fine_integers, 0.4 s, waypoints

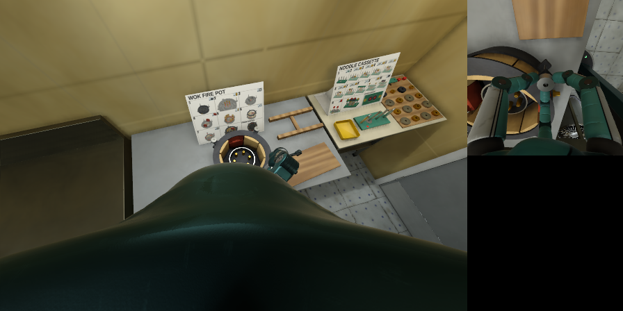R 365 -203 136, 0 0 -100, -98 19 0, 26, tips 0 -21 151, 20 12 151, -17 10 152. Base. Camera 90 0 911, 41 -1 -91, -2 -100 0
36453,-20322,13558,-19944,24266,71,2628,0,-2139,15136,2000,1155,15054,-1717,991,15159,0,0,0

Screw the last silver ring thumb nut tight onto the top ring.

36327,-20461,13480,-28969,12314,26,4207,0,-2981,15158,2524,1468,15153,-2603,1541,15172,-3,0,6
